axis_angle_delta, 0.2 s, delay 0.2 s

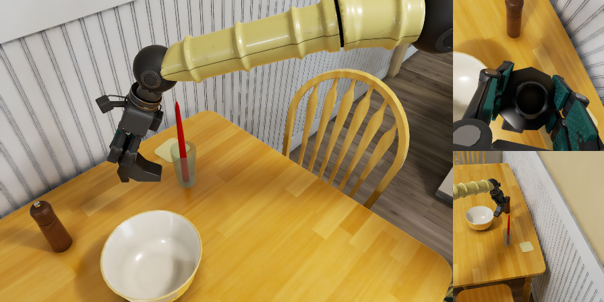R 1135 -216 281, 46 0 -89, 3 -100 1, 50. Camera 897 353 827, 0 -72 -70, -100 0 0

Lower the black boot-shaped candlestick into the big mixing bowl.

position: -2.2 9.8 -2.6; rotation: 0.03 0.02 1.00 10.1; gripper: 3.6
